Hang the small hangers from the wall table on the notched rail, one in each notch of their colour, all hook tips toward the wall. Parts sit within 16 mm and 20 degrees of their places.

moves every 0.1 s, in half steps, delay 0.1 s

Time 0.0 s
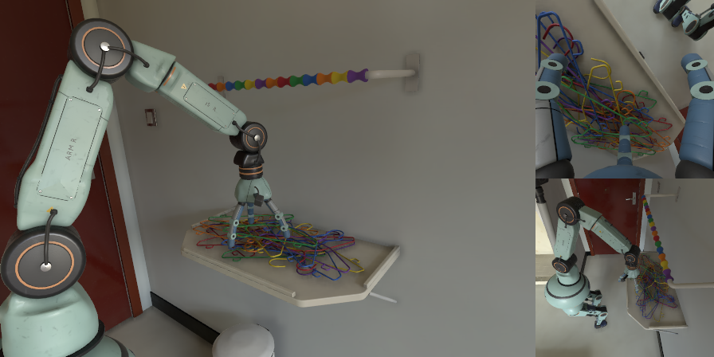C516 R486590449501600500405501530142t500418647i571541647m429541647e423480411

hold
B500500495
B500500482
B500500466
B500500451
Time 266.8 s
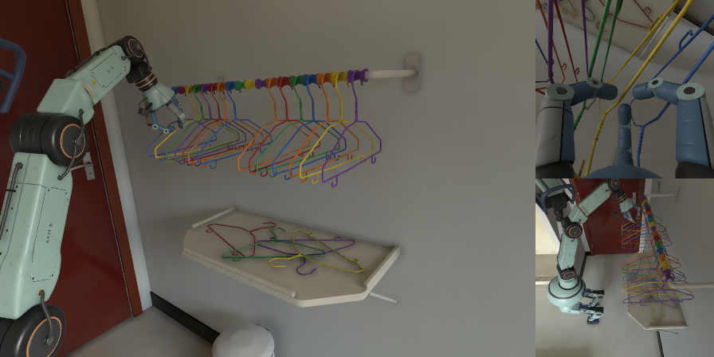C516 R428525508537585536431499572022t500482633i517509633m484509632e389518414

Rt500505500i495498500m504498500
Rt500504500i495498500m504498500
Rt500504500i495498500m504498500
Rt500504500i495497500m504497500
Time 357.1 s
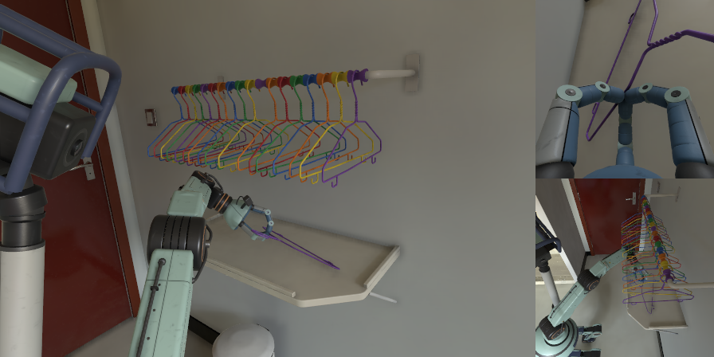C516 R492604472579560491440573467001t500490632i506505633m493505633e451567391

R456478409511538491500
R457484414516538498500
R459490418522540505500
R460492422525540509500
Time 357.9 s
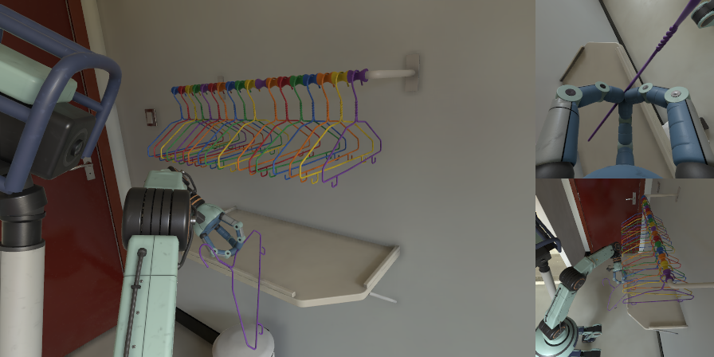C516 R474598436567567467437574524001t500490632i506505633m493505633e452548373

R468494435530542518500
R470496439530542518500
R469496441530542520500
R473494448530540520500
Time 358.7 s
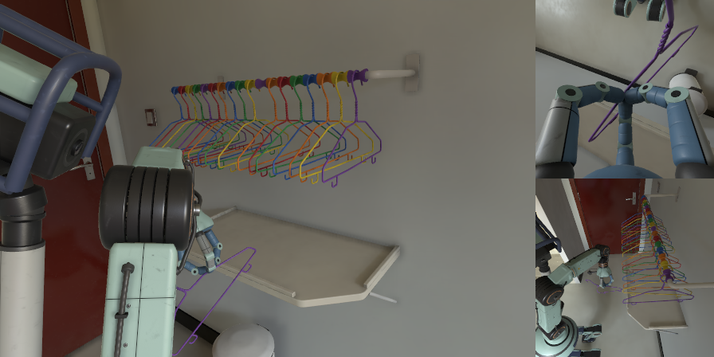C516 R460597412528593476458534584001t500491632i506505633m493505633e462533342

R478496465526542518500
R482498471522540515500
R485498478518536513500
R490498485513528510500t500504498i495495495m505496496
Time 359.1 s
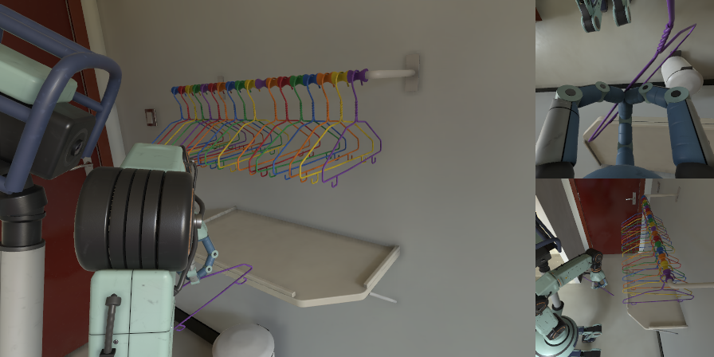C516 R454597404510599490485511598001t500491632i506505633m493505633e466530326

R493498491509520507500
R496500497505510505500t500505497i494495494m506495495
Ri493494493m507495494
R500500500t500506496m508494494
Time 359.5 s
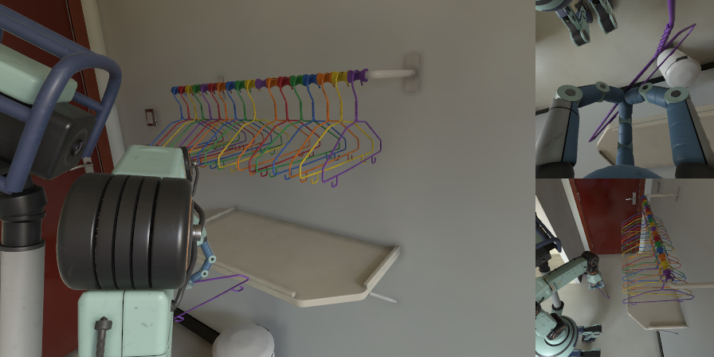C516 R453597402503600497500503600001t500491632i506505633m493505633e467529319

Ri492493492m508494493
hold
R500494500t500508495i490493491m510493492e498494500
R500480500e496482497
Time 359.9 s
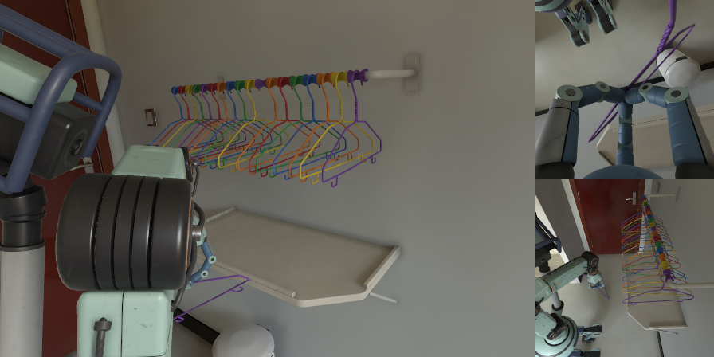C516 R453597402503600497500503600001t500491632i506505633m494505632e467529319

R500466498i489492490m511493491e492468497
R498456498t500509494i489491489m511492490e491460495
R498446498i488491488m512492489e488458496
R500446500t500510493e488456496
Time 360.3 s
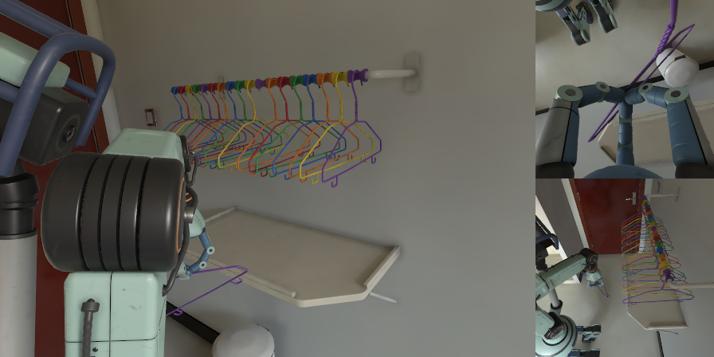C516 R452590402503600497500503600000t500491632i506505633m494505632e466523318

R500456500i487490487m513491488e486456498
R500460500e486454498
R500462500t500511492i486490486m514490487e488454498
R500460502t500512492i485489485m515490486e488454498
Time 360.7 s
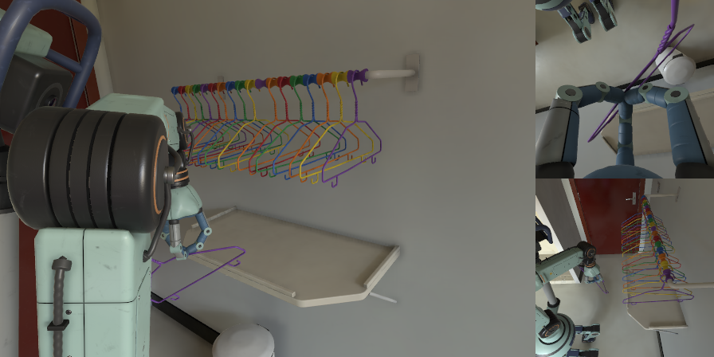C516 R452579401503600497500503600000t500491632i506505633m494505632e463514318

R500462502e488454498
R502462500t500513491i484489484m516489485e490456499
R502462500t500513490i484488483m517489484e490458499
R500464502t500514490i483488482m517489483e492458499
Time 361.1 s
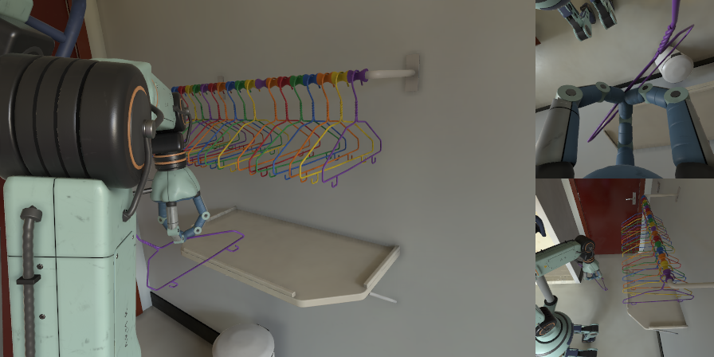C516 R452570402503600497500503600000t500491632i505505633m494505632e460504318

R500464502e492458501
R502470502t500514489i482487481m518488482e494458501
R502482500t500515489i481487480m519488481e496468501
Rt500515488i481486479m519487480
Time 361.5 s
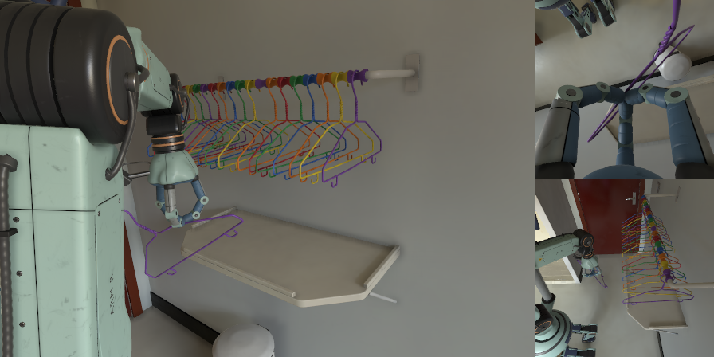C516 R453562402503600497500503600000t500491632i505506633m494505632e459494318

hold
Rt500516487i480486478m520487479
hold
hold
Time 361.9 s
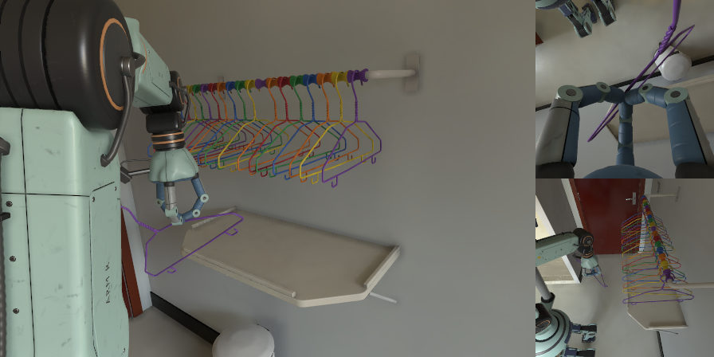C516 R453562402503600497500503600000t500491632i505506633m494505632e458493318

R500498502500508502500t500514489i482487481m518488482
R498498502502516502500t500511492i486489486m514490487
R497498504502522502500t500508494i490491490m511492490
R499498504501530504500t500506496i492493492m508494493
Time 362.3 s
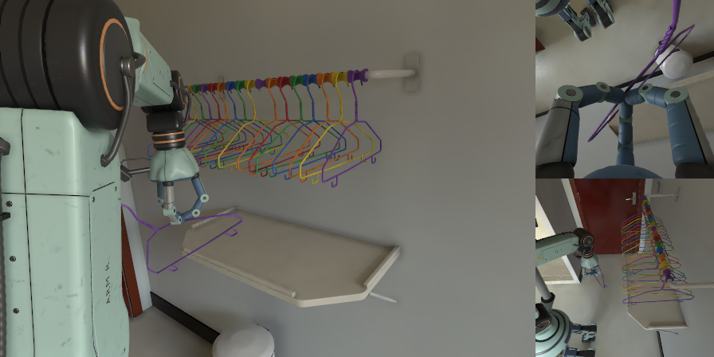C516 R452562402502600497508503600000t500491632i505506633m494505632e458493318

R499500506503538506500t500505497i494494494m507495494
R499500506503544506500t500504497i495495495m505495495
R497498506501548506500t500504498i496495496m504496496
R497498508503552506500t500503498
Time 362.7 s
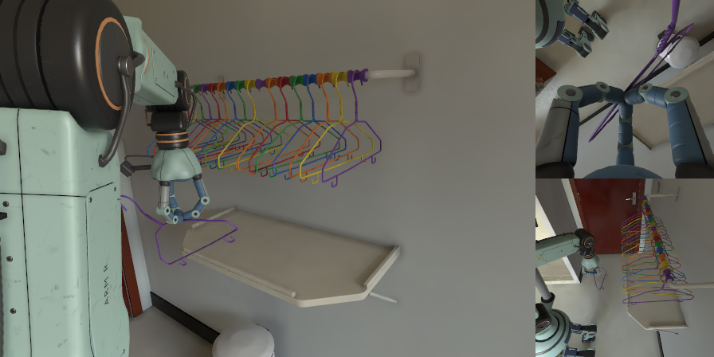C516 R452562403497600499537502593000t500491632i505505633m494505632e458493318

R499498508503554506500i497496496m504497497
R499496508503554508500m503497497
R497496508503554508500t500503499i497496497
R497498508501552508500
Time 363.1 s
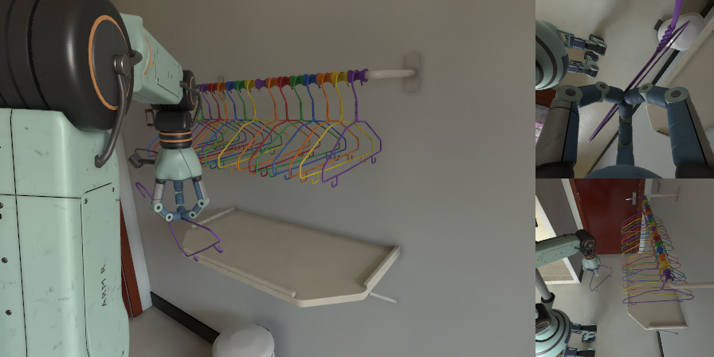C516 R451561405491600503571504571001t500491632i506505633m494505632e458493317

R499498508501552508500i497496497
R499498510501554508500t500502499
R497498510503554508500m503497498
R499498508503552508500i498497497
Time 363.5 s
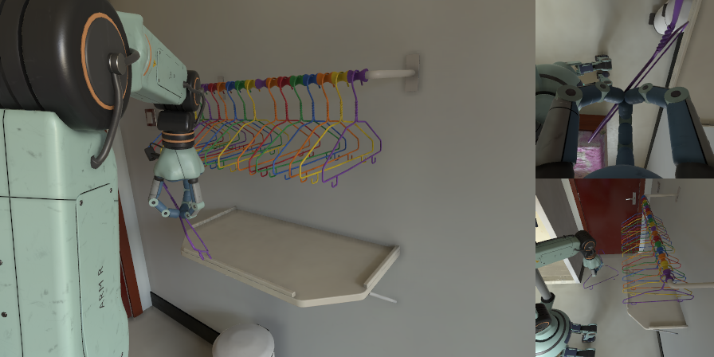C516 R451561408487599509593509536001t500491632i506505633m494505633e458492316

R499496508501552508500
R499496508501554510500
R499498510501554510500
R501498508501552510500
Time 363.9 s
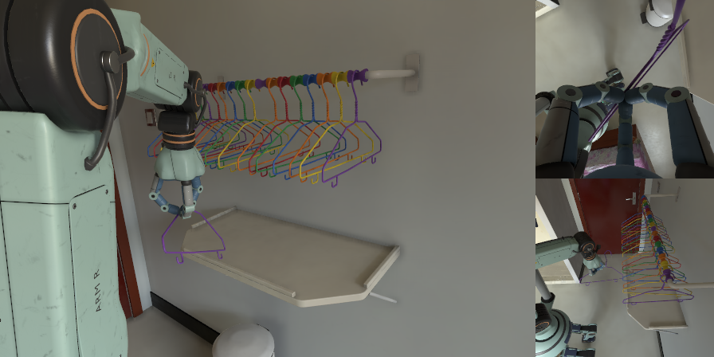C516 R450560410485598515599516498001t500490632i506505633m494505633e457492314

R501496508501550508500
R499496506501544508500
R499498508501540508500
R499498506501534508500
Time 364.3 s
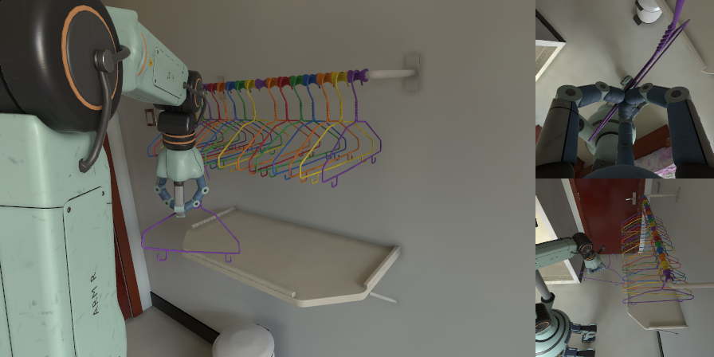C516 R450559411484596521590523463001t500490632i506505633m494505633e457492312

R499498506501528506500
R501498504499524504500
R502498502499520504500
R500500502502514502500
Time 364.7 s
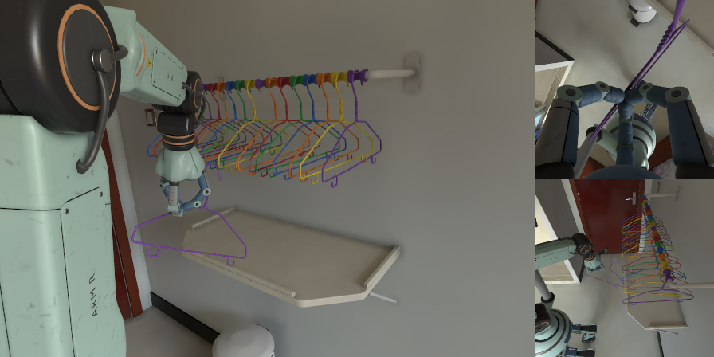C516 R451559413485596525579527445001t500490632i506505633m494505633e457492311

hold
R500500500500502500500
hold
hold
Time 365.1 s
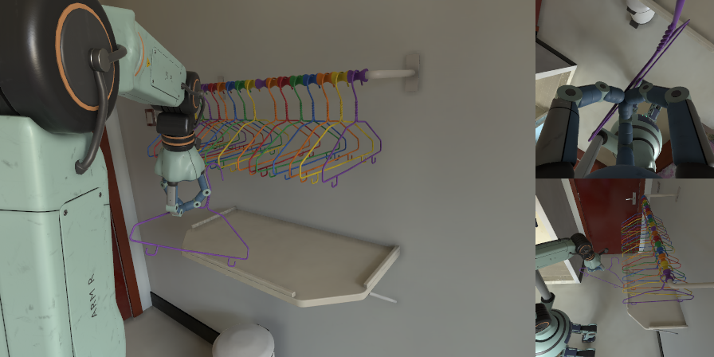C516 R450559413485595526576528441001t500490632i506505633m494505633e457492311

R502498502504498499500t500504498i495496496m504496496
R503498504508498497500t500509494i489492489m511493490
R505496505515498494500t500514489i482488481m518489482
R507496509519496492500t500516487i480486478m520487479
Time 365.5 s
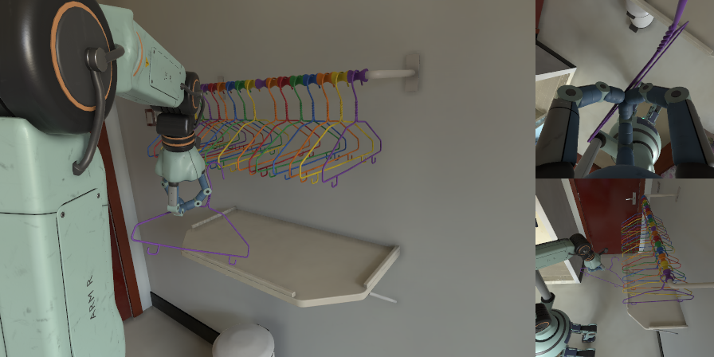C516 R451559414487594530577529443001t500491632i506506633m494505632e457492309

R509494511523494491500i480486478
R510494513528494488500
R514492516532494488500
R517490520532494488500
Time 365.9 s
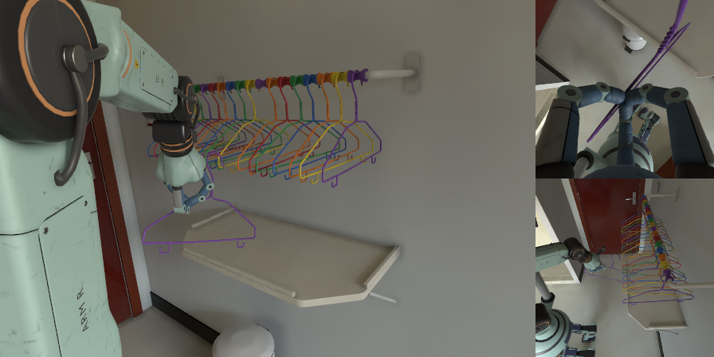C516 R453557417492588547582533452000t500491632i505506633m494505632e457493303

R523488527532494486500
R529484538530494488500
R539474552521496493500
R550462563
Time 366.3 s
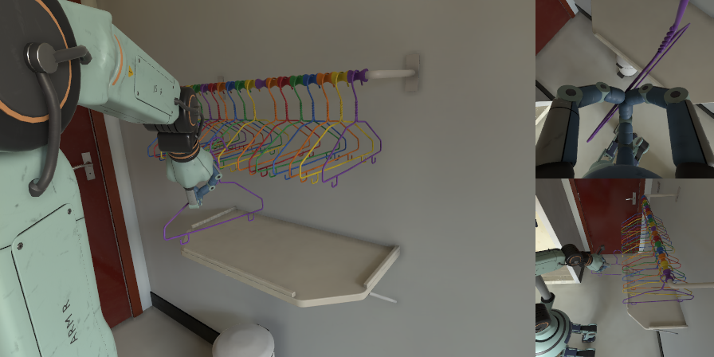C516 R459554425497576565587535464000t500491632i505506633m494505632e456493298

R552452563502500498500
R549440559
R538428547
R531420538
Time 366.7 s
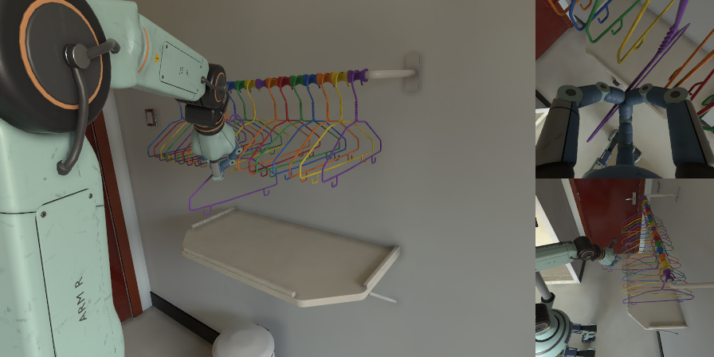C516 R470542438497575566587534465000t500491632i505506633m494505632e455492310

R528414534
R526416532
R524424529
R524434531
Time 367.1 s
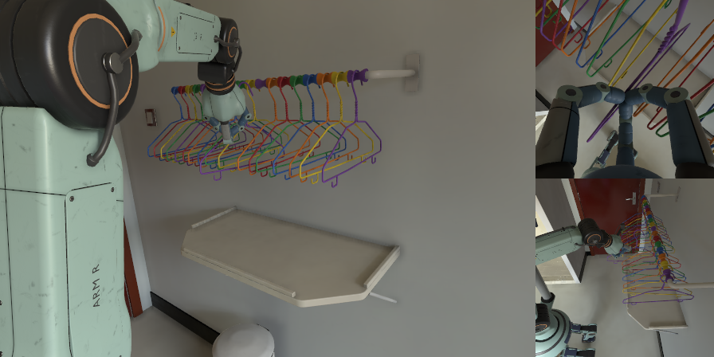C516 R476523445497575566587534465000t500491632i505506633m494505632e457493320

R529452536
R533474541
R531498538
R526518534
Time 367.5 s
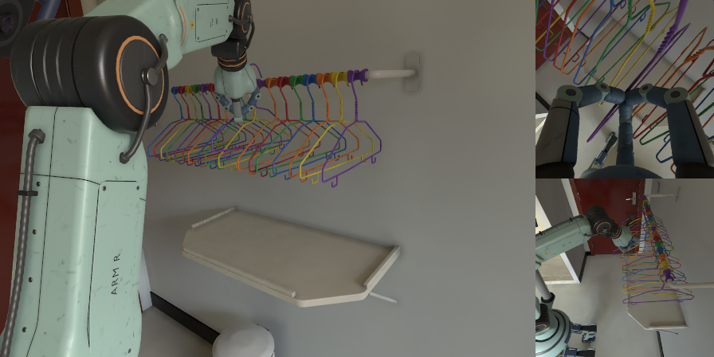C516 R482514453497575566587534465000t500491632i505506633m494505632e459495332

R519528525
R510530515
R505526507
R504522503
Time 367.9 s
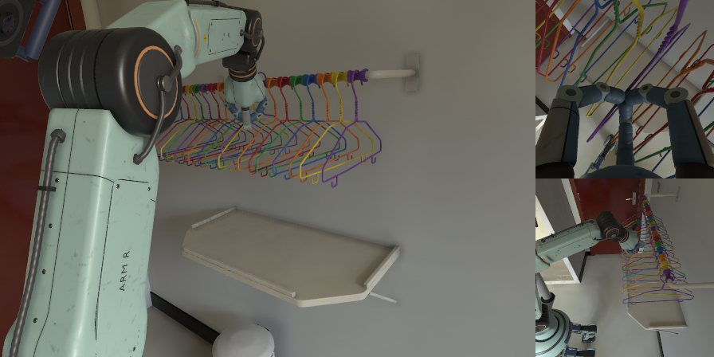C516 R486520458497575567587534465000t500491632i505506633m494505632e461497337

R504516503
R502510502
hold
hold
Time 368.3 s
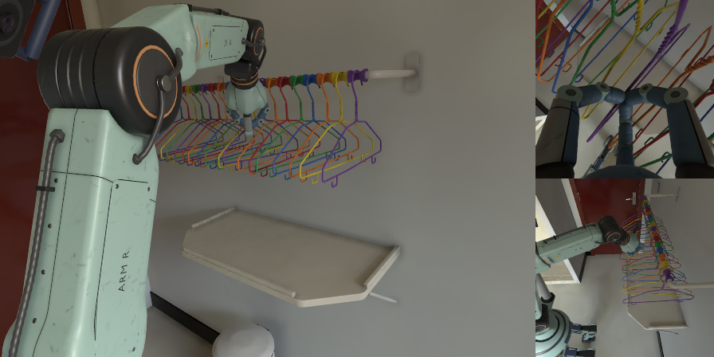C516 R486524459497575567587534465000t500491632i505506633m494505632e461497337

hold
Rt500514489i483487481m518488482
R502502500t500505495i493493491m507494491
Rt500494500i506501498m495502498
R502502500t500490501i511504500m490504500
Rt500489502i512505501
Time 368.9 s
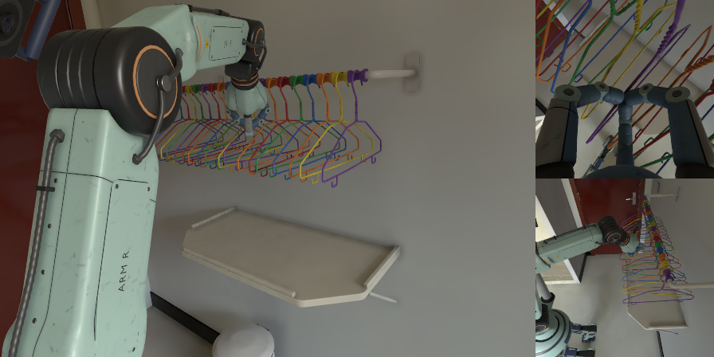C516 R487524459498574567587534465004t500489631i507506631m492505630e461497337

R502502500t500494501
Ri503501501m497502501
R502500498t500501500
R501490490
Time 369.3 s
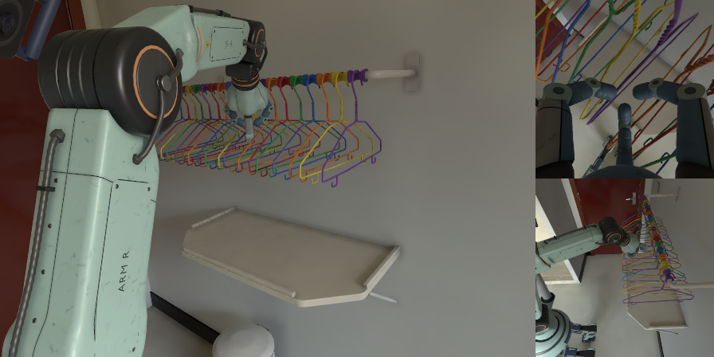C516 R487524459498574567587534465022t500480632i517510633m484509632e461497337

R501476478
R497460461
R491452446
R477452428
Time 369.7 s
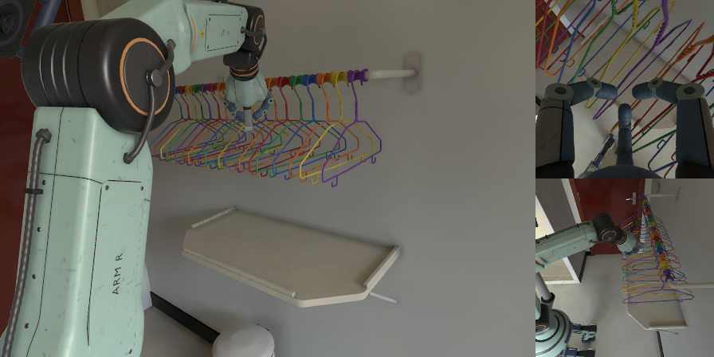C516 R487518452498574567587534465022t500481633i517509633m484509632e460495333

R463460414
R450476409
R443494412
R446510424
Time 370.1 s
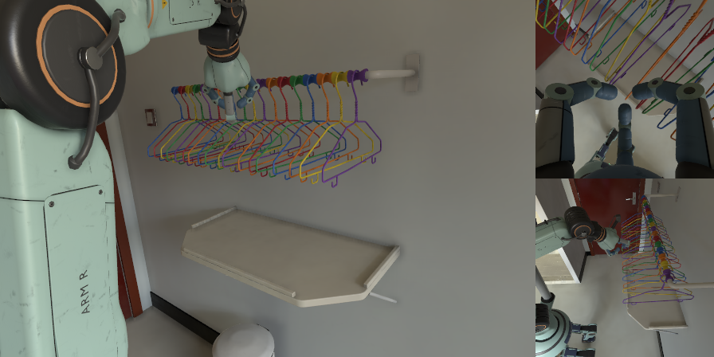C516 R478511434498574567587534465022t500481633i517509633m484509632e455492316

R454516439
R465516457
R476512471
R486508486
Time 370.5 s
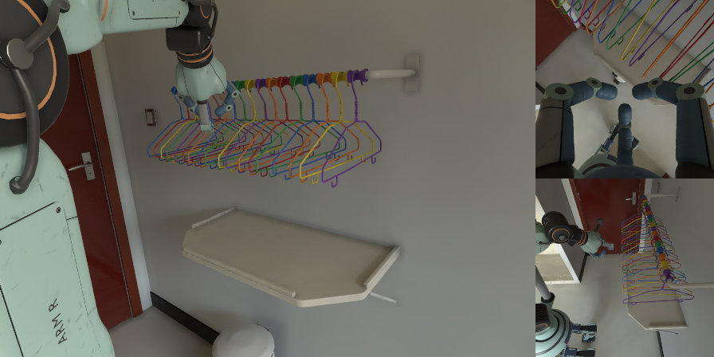C516 R469514422498574567587534465022t500481633i516509633m484509632e453492299

hold
R500500500
hold
hold
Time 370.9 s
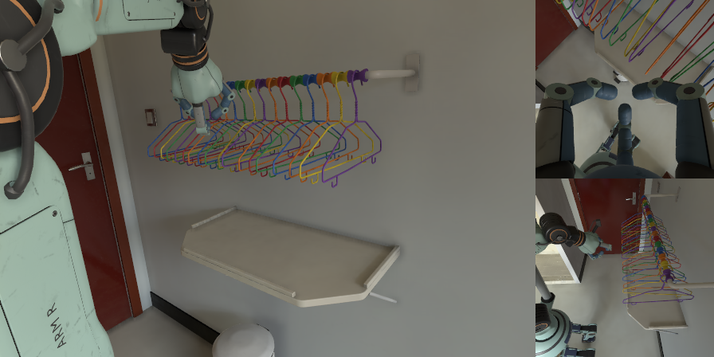C516 R467515420498574567587534465022t500481633i516509633m484509632e453493297

hold
hold
hold
hold
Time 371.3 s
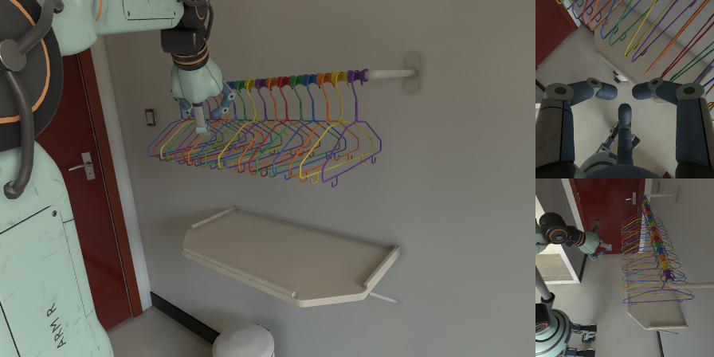C516 R467515420497574567587534465022t500481633i517509633m484509632e453493297

hold
hold
hold
hold
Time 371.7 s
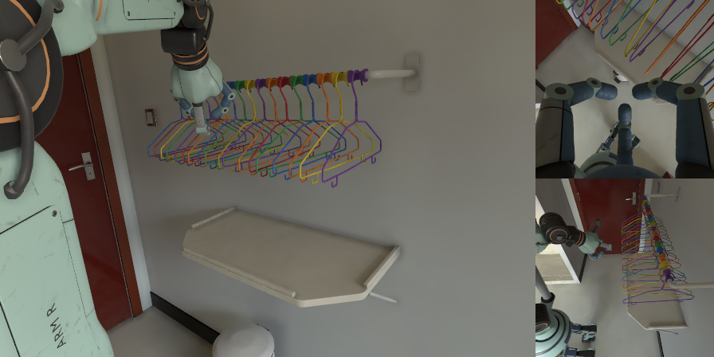C516 R467514420497574567587534465022t500481633i517509633m484509632e453493297

hold
hold
hold
hold
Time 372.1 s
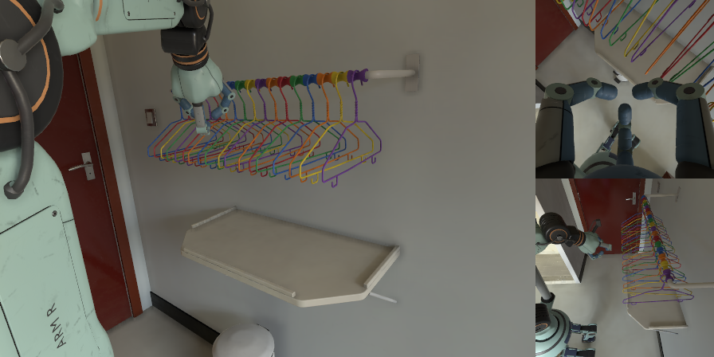C516 R467514420497574567587534465022t500481633i517509633m484509632e453493297

hold
hold
hold
hold
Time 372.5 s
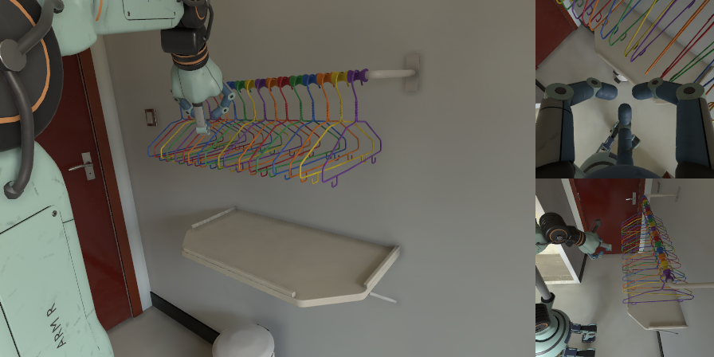C516 R467514420497574567587534465022t500481633i517509633m484509632e453493297

done
